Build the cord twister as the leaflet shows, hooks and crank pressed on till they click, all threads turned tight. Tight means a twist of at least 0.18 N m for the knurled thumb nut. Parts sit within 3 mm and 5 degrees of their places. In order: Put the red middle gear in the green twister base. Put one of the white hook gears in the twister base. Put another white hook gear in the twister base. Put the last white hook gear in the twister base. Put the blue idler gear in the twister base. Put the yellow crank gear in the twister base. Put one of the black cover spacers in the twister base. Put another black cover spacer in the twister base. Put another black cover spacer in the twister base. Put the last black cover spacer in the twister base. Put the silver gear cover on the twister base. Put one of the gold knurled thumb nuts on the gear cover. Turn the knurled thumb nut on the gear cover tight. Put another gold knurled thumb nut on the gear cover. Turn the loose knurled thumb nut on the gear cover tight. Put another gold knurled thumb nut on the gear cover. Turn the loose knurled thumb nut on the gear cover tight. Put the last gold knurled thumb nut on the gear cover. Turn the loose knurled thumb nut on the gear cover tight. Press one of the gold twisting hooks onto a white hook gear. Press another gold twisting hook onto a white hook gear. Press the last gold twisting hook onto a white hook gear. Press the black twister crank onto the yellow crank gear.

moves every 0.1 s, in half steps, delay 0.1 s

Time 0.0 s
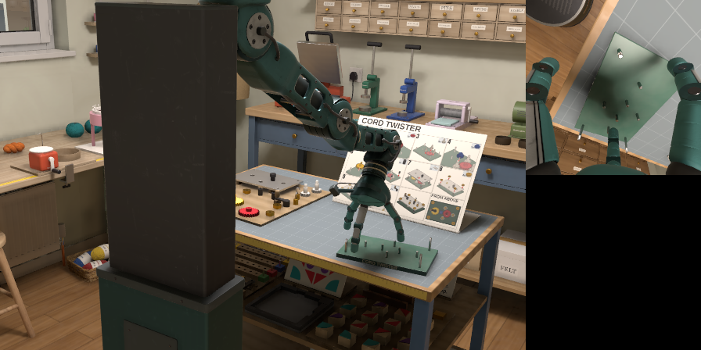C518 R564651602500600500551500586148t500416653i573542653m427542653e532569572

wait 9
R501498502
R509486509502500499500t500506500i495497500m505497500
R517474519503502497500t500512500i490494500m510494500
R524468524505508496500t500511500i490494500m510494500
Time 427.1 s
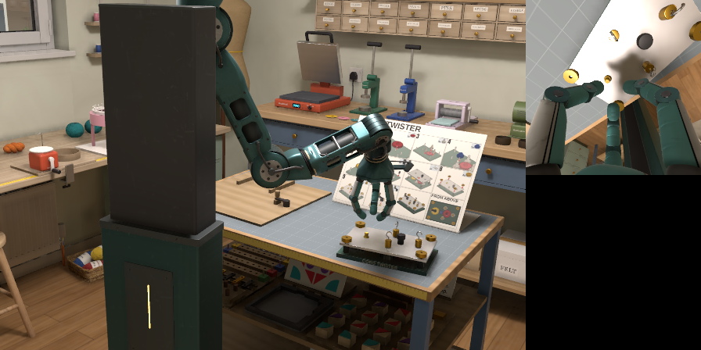C518 R564638616500600500472500404031t500476652i521512652m479512652e497603589

R441500587500492500500
R441500587502492501500
R441500589502492501500
R441500589500492500500
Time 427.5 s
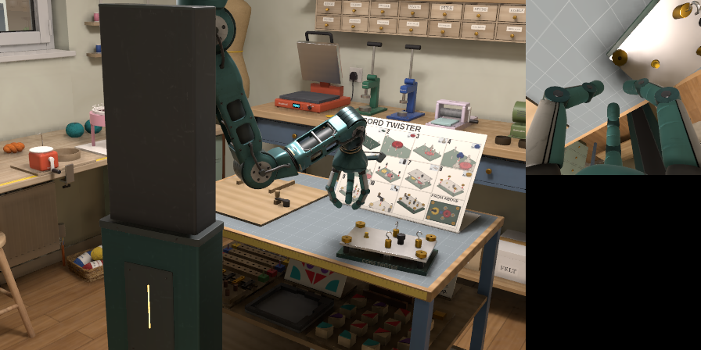C518 R553638633500600500477500403031t500476652i521512652m479512652e492604593

R441500587500490500500
R439500588500490500500
R441500587502492499500
R441500587502494501500
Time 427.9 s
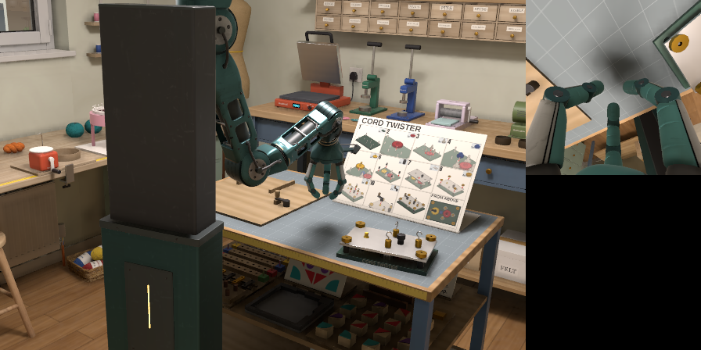C518 R538638655500600499485499401031t500476652i521512652m479512652e486604601

R441500587502494501500
R441500589500494500500
R441500589500494500500
R441502587
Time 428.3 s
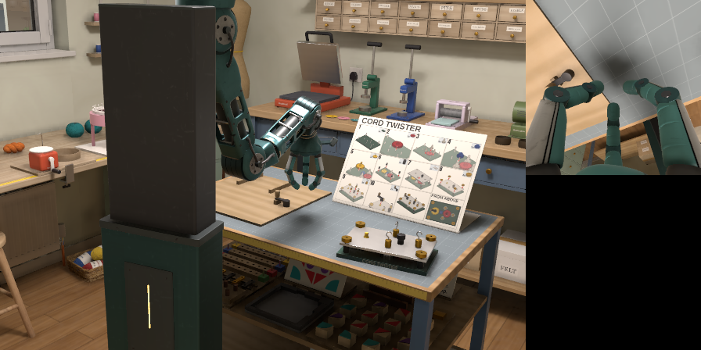C518 R524638674500600499490499401031t500476652i521512652m479512652e484603609

R440508585502498501500
R447516579502498499500
R455524566
R469528543
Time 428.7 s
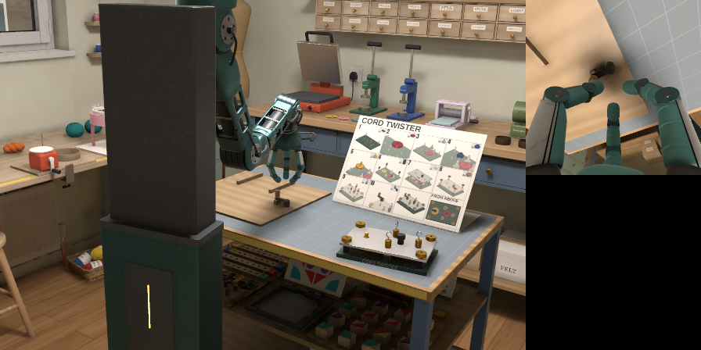C518 R513640690500600499491499400031t500476652i521512652m479512652e482600617

R486528521
R496520507
hold
hold
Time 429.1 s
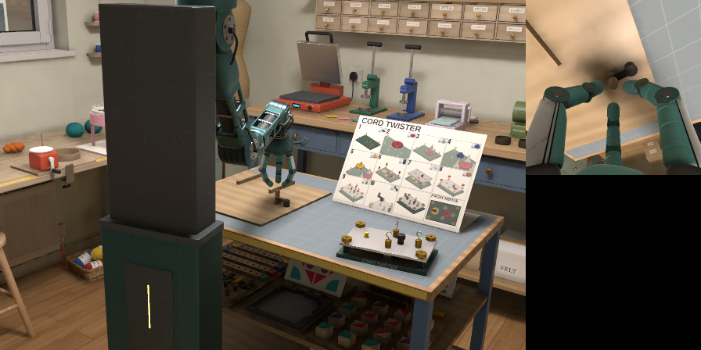C518 R509646697500600500491500400031t500476652i521512652m479512652e481599620

R500500500
Rt500501500i499499500m501500500
R500510500t500505500i496498500m504498500
R502522499
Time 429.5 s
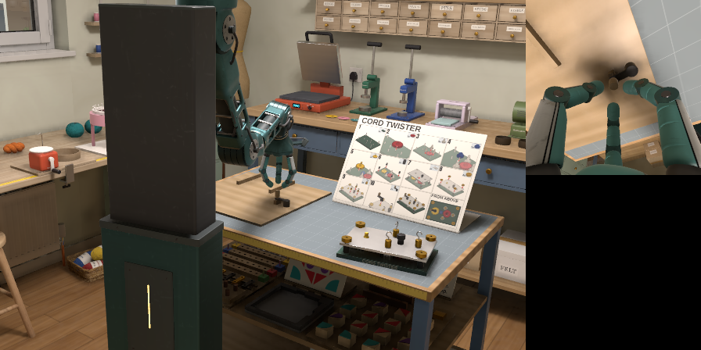C518 R509647697500600500491500400029t500478652i520511652m480511652e481599619

R502530499t500505500i496497500m504498500
R499534498t500505500i496497500m504498500
R499528498t500505500i496497500m504498500
R500520500t500505500i495497500m504498500
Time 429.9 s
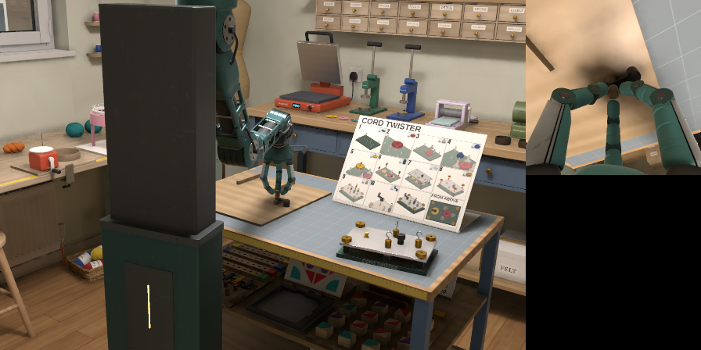C518 R509653697500600500491500400018t500484652i515509653m484509652e481599619

R500510500t500505500i495497500m504498500
Rt500503500i495497500m501500500
Rt500506497i491495495m509495495
Rt500516490i479488485m522488485
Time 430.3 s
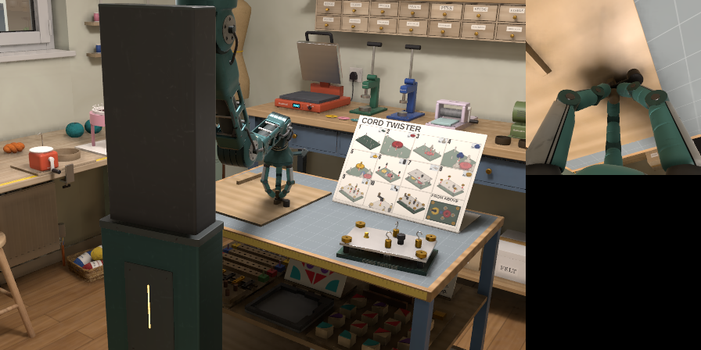C518 R509654697500600500491500400012t500487653i512507654m486508653e481600619

R500502500t500521487i473485479m528484480
Rt500517490i478487484m523487485
R500494500m523487484
R500480500t500517490i477487484
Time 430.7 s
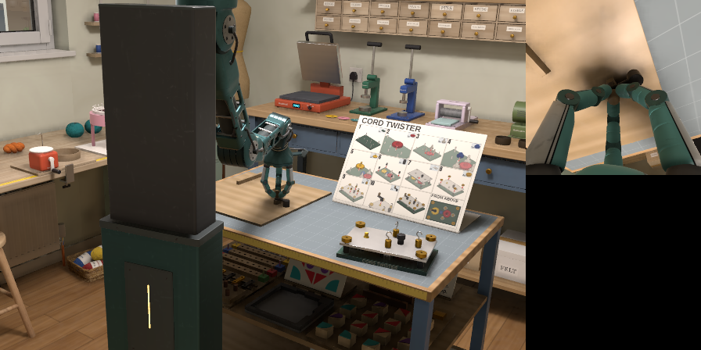C518 R509654697500600500491500400010t500488652i511506652m487507652e481600619

R502460499i477487483m524486484
R503436497t500518489i476487482m525486483
R509424487501498502500m525485482
R522428464501494502500t500521487i473485479m527484480
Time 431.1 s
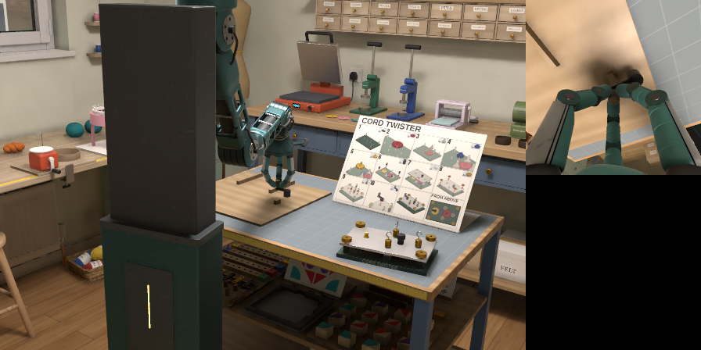C518 R509644696500600500492500400009t500488652i511506652m487507652e481599619

R536440441500492500500t500523485i471484476m530482476
R546462423498490501500i470483476
R551482415498490501500
R553494415498490501500i471484476
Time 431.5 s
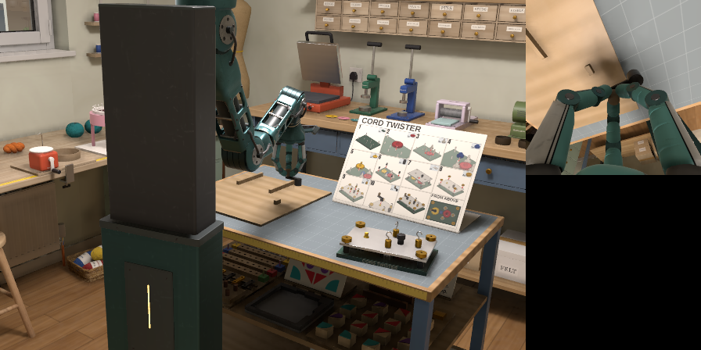C518 R519633680500600501499501400009t500489651i511506652m487507652e485601612

R553498415498492501500
R551502415498492501500
R551502415500494500500
R553500413500494500500
